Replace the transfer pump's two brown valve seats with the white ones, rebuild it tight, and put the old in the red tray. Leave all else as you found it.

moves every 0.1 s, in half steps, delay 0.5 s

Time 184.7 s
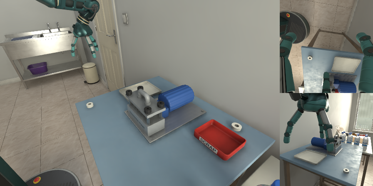C531 R423548456500600500599500516148t500416653i573542653m427542653e400471411

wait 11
R503502504503498499500
R505504507506492496500
R510506512509488496500
R512506520513484493500
R515508523518480491500
R517508529521474490500
R520508531522470489500
R518508534523464485500
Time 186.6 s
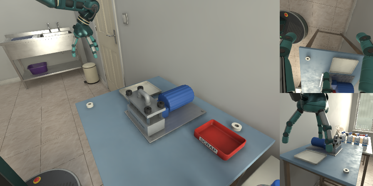C531 R424549457501600503598498520148t500416653i573542653m427542653e400471411

R518504539526460484500e493534496
R517504538527456482500e494544495
R513504536526452480500e494542495
R510500534526448480500e491538495
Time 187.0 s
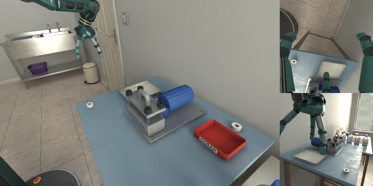C531 R428551463506598517593488535148t500416653i573542653m427542653e400474411

R506500532525444477500
R502498528523440476500
R494498520520436474500
R492498512518434473500
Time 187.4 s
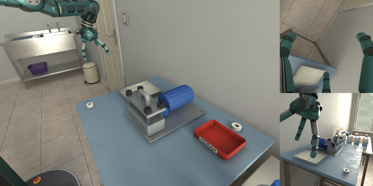C531 R432551472509592538575468558148t500416653i573542653m427542653e398482410

R488500505514434473500
R487502495510434471500
R485504486507432470500
R483506476502432470500
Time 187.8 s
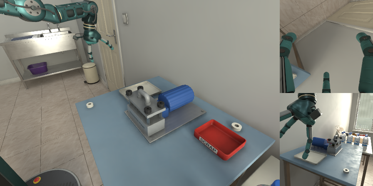C531 R433551479503582557537446575148t500416653i573542653m427542653e396490409

R484506469499434470500
R488508462495436470500
R491508457491438469500
R495508453489442469500
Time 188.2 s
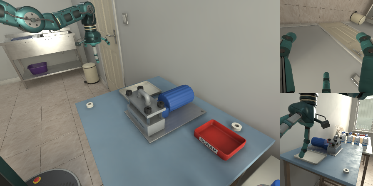C531 R430551479488577563485436576148t500416653i573542653m427542653e393500406

R498508447486446470500
R500506446483448471500
R503504445481452475500
R507502447481456477500
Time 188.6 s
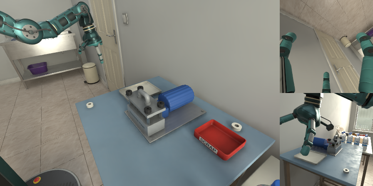C531 R427553472477582552437447557148t500416653i573542653m427542653e389510402

R509502448481462477500
R509500451480466478500
R508496453480470481500
R508494459484476483500
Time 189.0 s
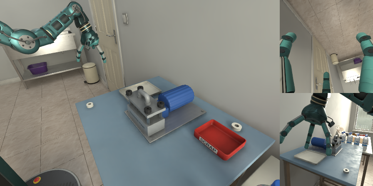C531 R426554460479592533409469529148t500416653i573542653m427542653e385518398

R508496466485480486500
R508496471488484489500
R506496476490488493500
R504496484492492494500
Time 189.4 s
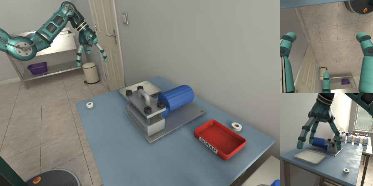C531 R429554448489598514401488505148t500416653i573542653m427542653e381523394

R502498492496496495500
hold
hold
hold
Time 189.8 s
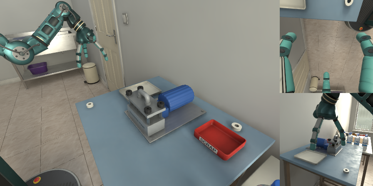C531 R431553440498600503400498492148t500416653i573542653m427542653e379526391

B500500497
B500500486
B500500471
R502498496 B500500456
B500500445
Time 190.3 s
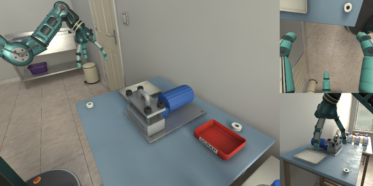C531 R431553439500600500401500489148t500416653i573542653m427542653e378527391

R504500497 B500500436
B500500431
R501500498 B500500429
B500500429
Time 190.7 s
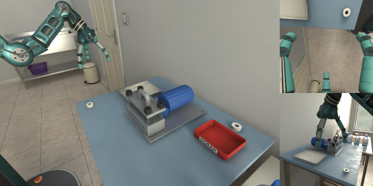C531 R436553433500600500400500495148t500416653i573542653m427542653e380527388

B500500435
B500500443
B500500453
R498500504 B500500466
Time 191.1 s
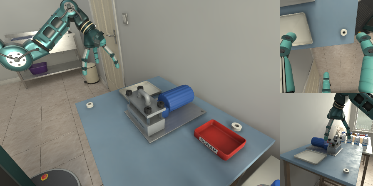C531 R452553408500600500401500515148t500416653i573542653m427542653e388527377

B500500480
B502500494
R498500504 B511500500
R501500503 B525500502
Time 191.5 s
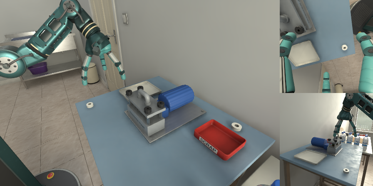C531 R463553380500600500406500535148t500416653i573542653m427542653e394527361

B538500501
B549500501
B556500501
B559500501
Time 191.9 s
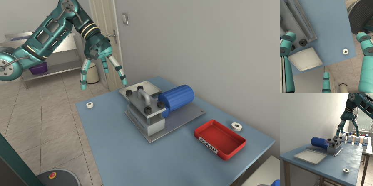C531 R464553375500600500408500538148t500416653i573542653m427542653e395527359

B558500501
B553500500
B544500500
B533500500
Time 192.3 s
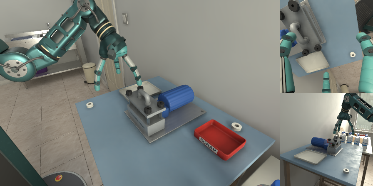C531 R481553370500600500407500538148t500416653i573542653m427542653e409527354

B519500501
hold
hold
hold
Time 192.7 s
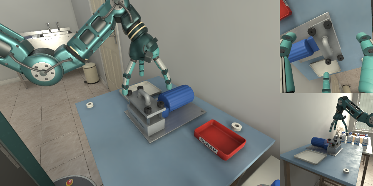C531 R505553362500600500407500538148t500416653i573542653m427542653e433527346

hold
hold
hold
hold
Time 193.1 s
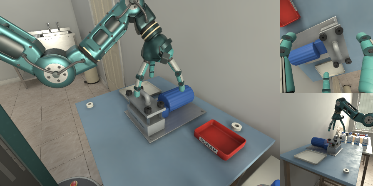C531 R512553360500600500407500538148t500416653i573542653m427542653e442527343

hold
hold
hold
R498486499t500504500i496498500m504498500
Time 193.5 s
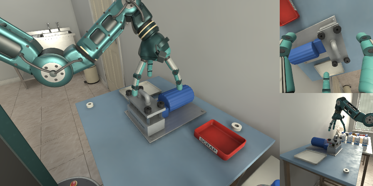C531 R511553360500600500407500537148t500416653i573542653m427542653e442527343

R495474497500498500500t500510500i492495500m508495500
R476480494500492500500t500512500i490494500m510494500
R459498492500486500500t500510500i491495500m509495500
R451514491500486500500t500507500i491495500m509495500
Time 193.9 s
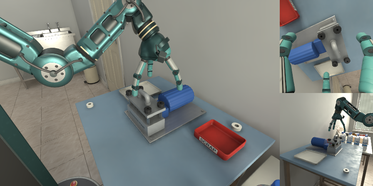C531 R511553360500600500407500538148t500416653i573542653m427542653e442527343

R454522490500486500500t500505500i492495500m508495500
R458526490499486502500t500505500i497498500m503498500
R459526492499486502500t500506500i497498500m503498500
R457526492500486500500t500507501i486492500m514492500
